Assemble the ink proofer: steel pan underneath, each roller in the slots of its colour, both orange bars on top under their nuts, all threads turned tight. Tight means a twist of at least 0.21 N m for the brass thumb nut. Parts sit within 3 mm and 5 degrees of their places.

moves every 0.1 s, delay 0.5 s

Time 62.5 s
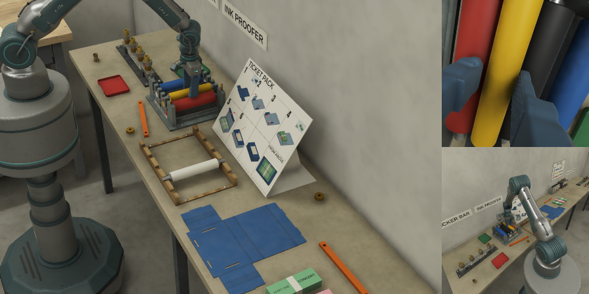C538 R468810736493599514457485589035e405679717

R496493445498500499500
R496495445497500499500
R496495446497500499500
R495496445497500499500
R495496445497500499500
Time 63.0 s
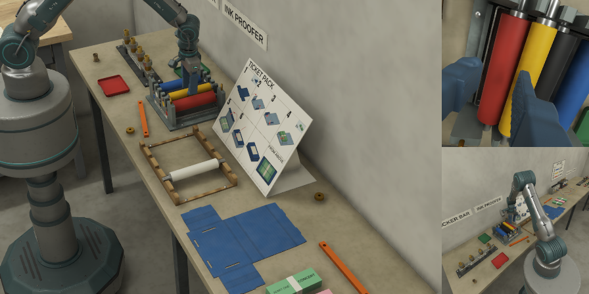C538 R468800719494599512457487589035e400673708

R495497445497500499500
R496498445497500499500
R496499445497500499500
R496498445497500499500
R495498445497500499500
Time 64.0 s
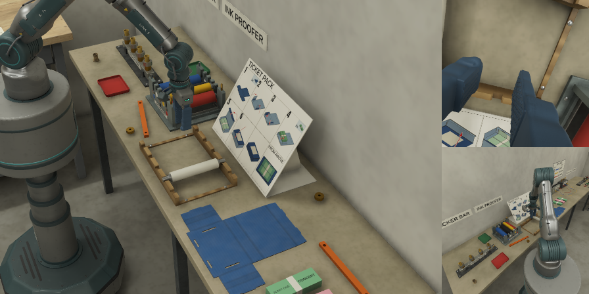C538 R464798659498600504457495590035e396673681

R498498480498500500500
R499498492
hold
hold
hold
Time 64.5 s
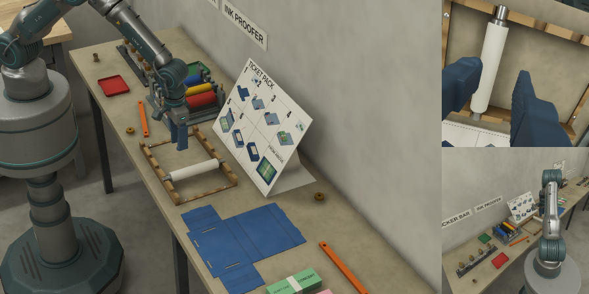C538 R462798634499600501457499590035e395676670

R504505502500500499503
R510512505
R518521509
R523528511
R519533509
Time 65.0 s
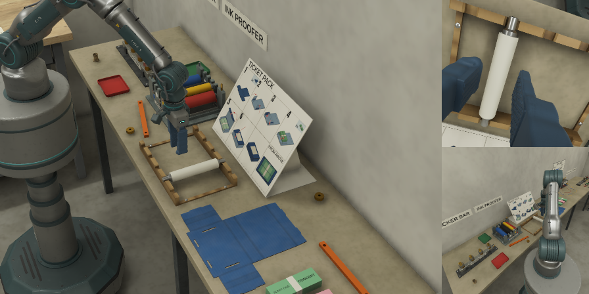C538 R463798632499600500457500590035e395677669

R512534506
R505531503
R500526501
R498518500
R498512500
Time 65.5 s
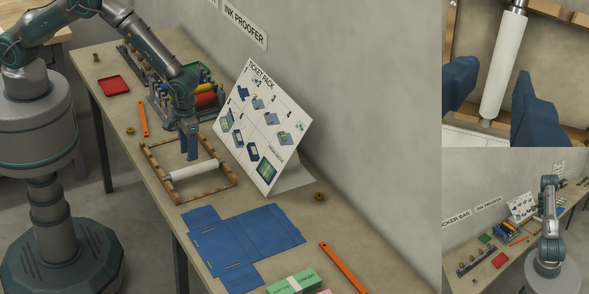C538 R472811636500600500457500590038e404687669

R499505501
hold
hold
hold
R498499500500500500462
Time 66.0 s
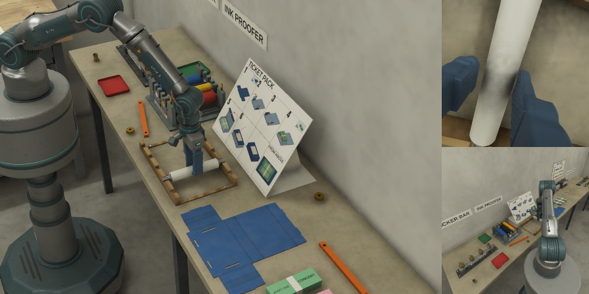C538 R473824637500600500457500590038e409696667

hold
hold
hold
hold
hold
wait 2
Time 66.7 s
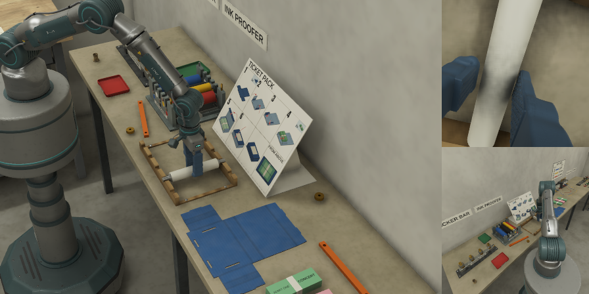C538 R474825637500600500457500590033e409696667

R499498501
R499496500
R500492498
R501485497
R500476500
R498468505
R496466520
R495468535
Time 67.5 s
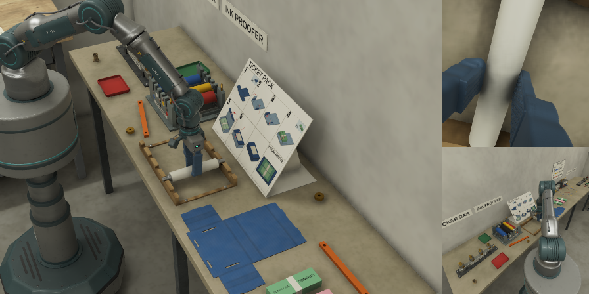C538 R474824636500600500457500590032e409696667

R494471543
R493471545501500501500
R492472546
R493474546
R493476548
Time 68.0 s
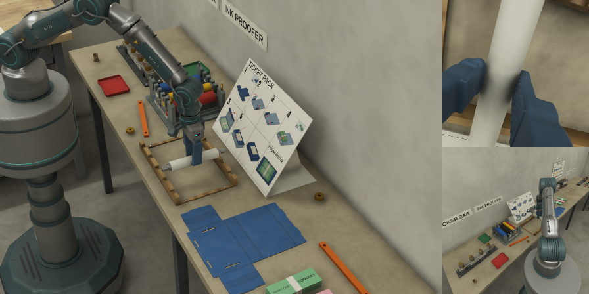C538 R473811641500600500457500590032e404685673

R493479549501500500500
R492483550
R492486551
R493490551501500501500
R493493552
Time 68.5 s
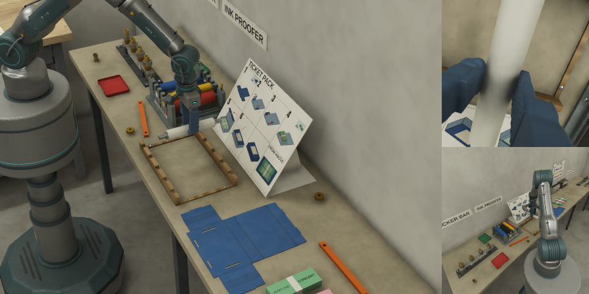C538 R471797666500600500457499590032e398672687

R492496552
R492497552501500500500
R493498552502500500500
R493500552
R493504552
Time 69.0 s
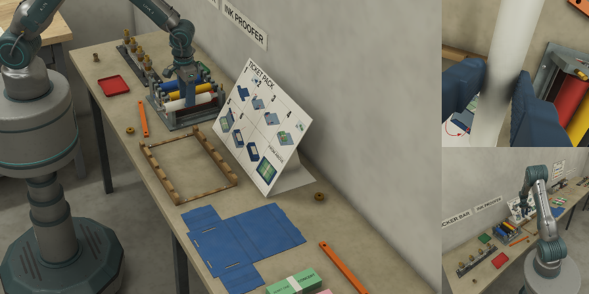C538 R467791693499600501457498590032e393666700

R492507551
R492511550501500500500
R493514548
R494516542
R495515534501499500500
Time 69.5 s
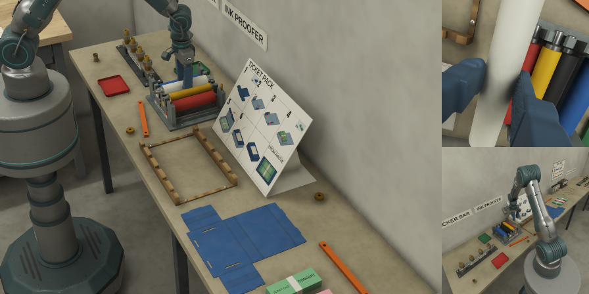C538 R464791721498600503457497590032e392666713

R496512524
R497507515
R498502507
hold
hold
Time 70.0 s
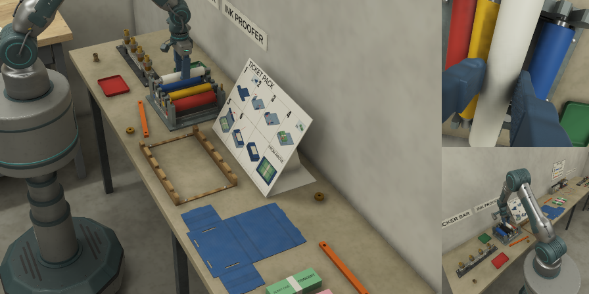C538 R461799746498600503457496590032e395671726

R499498499
hold
hold
hold
R499498499
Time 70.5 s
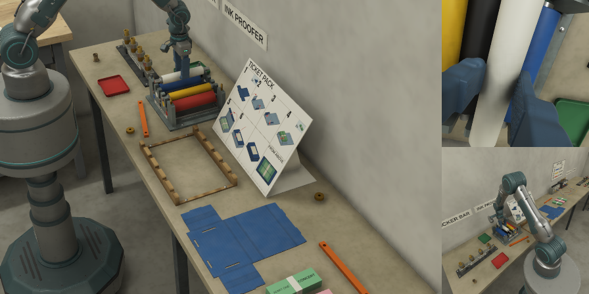C538 R460803752498600504457495590032e396672728

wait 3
R498502500
R498507500501501499500
R499509500
R499507499500500500500
R498507499
R499508500
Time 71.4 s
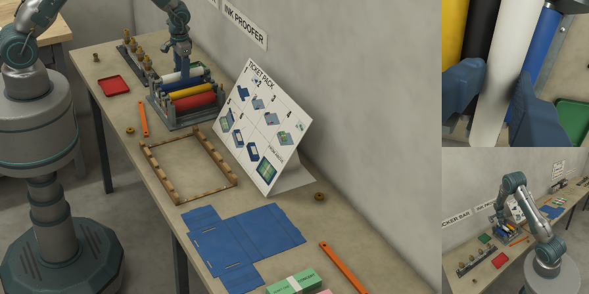C538 R460803752498600504457495590032e396672728

R499508500
R499506500
R498503500
hold
hold
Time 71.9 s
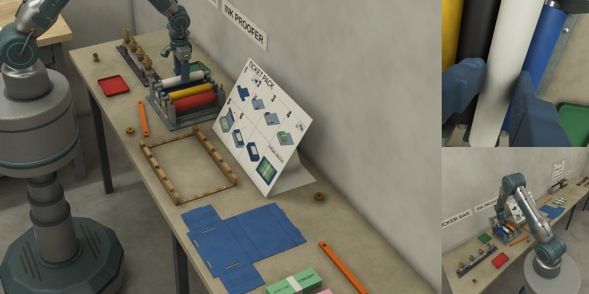C538 R460808752498600505457495590032e399675728

hold
R499499500500500500510
R499499500500500500505
hold
hold
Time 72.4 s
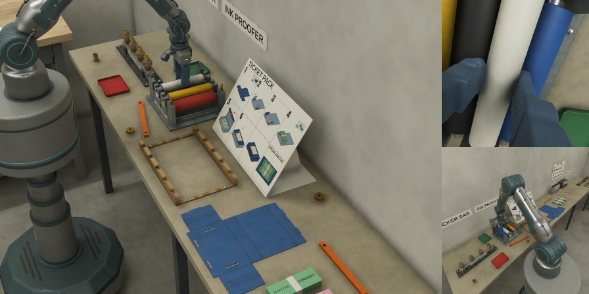C538 R460811752498600505457495590032e400676729

hold
hold
R499491499
R498482498500499500500
R490476491500494500500
R481477483500487500500
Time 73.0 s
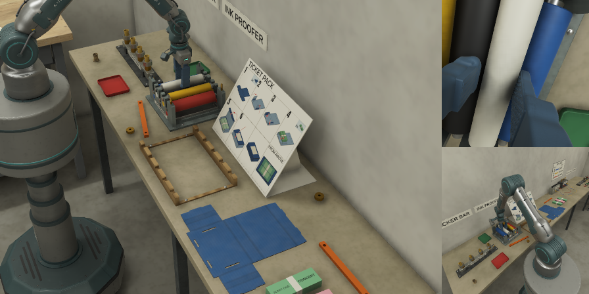C538 R460811752498600505457495590037e400676729

R470485473500480500500
R462494466500475500500
R458499462500472501500
R458500462500471501500
R458501462500470501500
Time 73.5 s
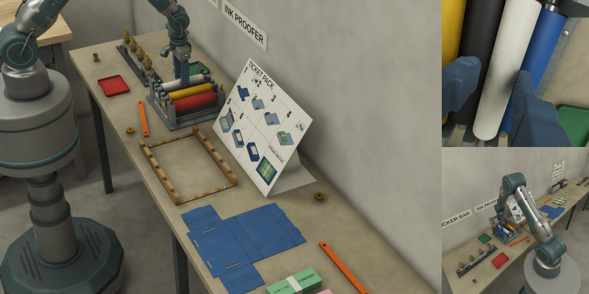C538 R456803748498600505449495586037e394670726

R458504463500469501500
R461514466499467501500
R466523470499465501500
R476531479499467501500
R484533486499472501500
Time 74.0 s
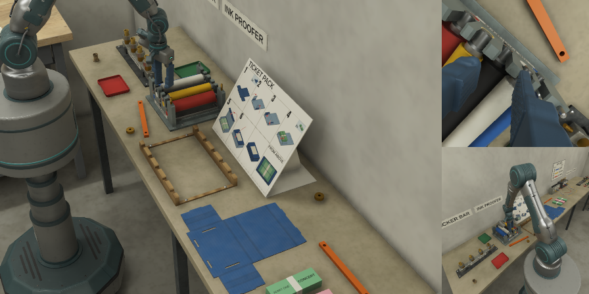C538 R437802731496600504416495554037e384660716

R492528494499480501500
R496518498500488500500
R498508500500495500500
hold
hold
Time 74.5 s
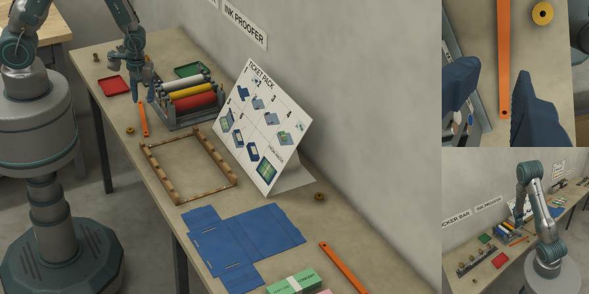C538 R420814715494600500400494496037e389663712

hold
hold
hold
hold
hold
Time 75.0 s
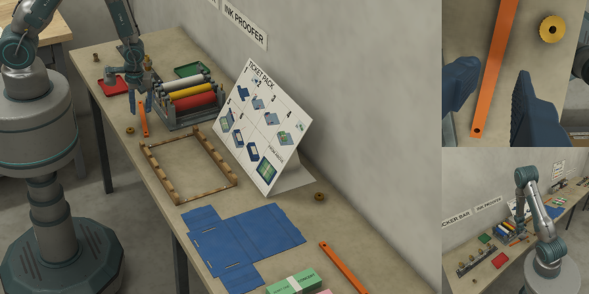C538 R419821714493600499402493481037e393666712

R503503504499500502487
R506509506499499504500
R507515507499499505500
R506518507499500504500
R502516504
R499512501500500501500
R498509500
R498508500
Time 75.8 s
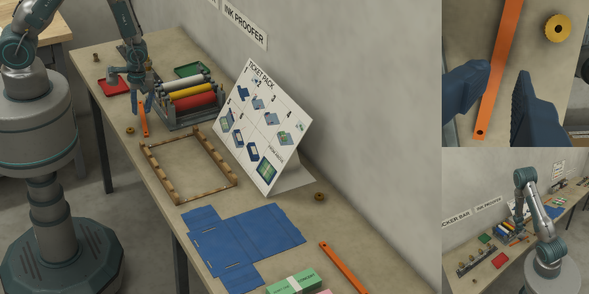C538 R421824716489599498403489480024e398671714

hold
R499500500
hold
hold
R499500500500500500476
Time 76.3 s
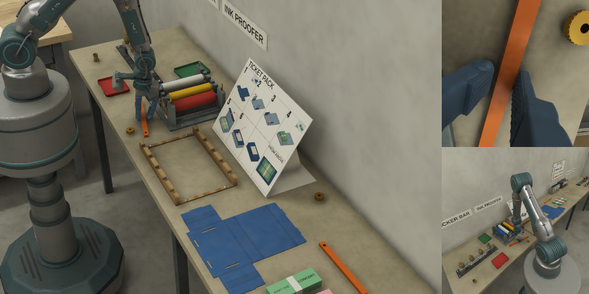C538 R422832717485599497403485480024e404677716

hold
hold
hold
hold
hold
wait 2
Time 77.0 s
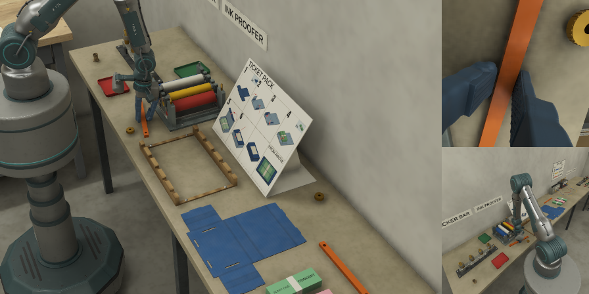C538 R422832717485599497403485480017e404677716

R499492500
R500483501
R503469502500499499500
R506459504500498500500
R509452506500497500500
R511449507500496500500
R516448509499495500500
